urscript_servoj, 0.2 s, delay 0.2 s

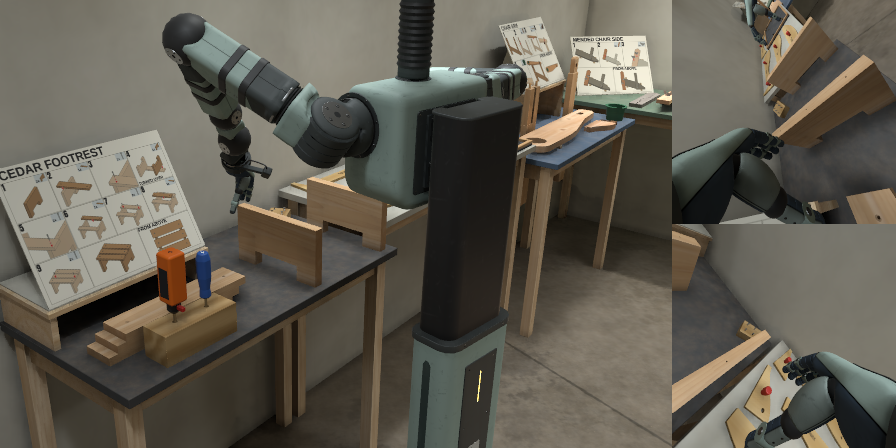R joints 78 78 97 113 52 18 -72, 485 -340 216, 0 0 -100, 99 17 0, 80, tips 13 -7 104, 17 85 105, 3 86 105, -11 86 102. L joints 130 28 26 125 12 16 -71, 450 124 214, 13 16 -98, -57 82 6, 81, tips 13 10 103, 18 -89 104, 3 -89 105, -11 -90 102. Torso joints 806. Base. Camera -859 1093 832, 66 -65 -38, -69 -72 2
servoj([1.3671, 1.3661, 1.7016, 1.9722, 0.9074, 0.3123, -1.2611]) # right
rq_move(3) # right
set_thumb([0.013, -0.007, 0.104]) # right
set_index([0.017, 0.085, 0.105]) # right
set_middle([0.003, 0.086, 0.105]) # right
set_ring([-0.011, 0.086, 0.102]) # right
servoj([2.2608, 0.4952, 0.4623, 2.1875, 0.2011, 0.2727, -1.2316]) # left
rq_move(0) # left
set_thumb([0.013, 0.010, 0.103]) # left
set_index([0.018, -0.089, 0.104]) # left
set_middle([0.003, -0.089, 0.105]) # left
set_ring([-0.011, -0.090, 0.102]) # left
set_torso([0.806])
set_base([0.000, 0.000, 0.0000])

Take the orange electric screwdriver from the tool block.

servoj([1.3703, 1.3657, 1.7035, 1.9731, 0.9128, 0.3117, -1.2584]) # right
servoj([2.3797, 0.5956, 0.3961, 2.1703, 0.3371, 0.2014, -1.0082]) # left
set_torso([0.805])
set_base([0.000, 0.000, 0.0005])
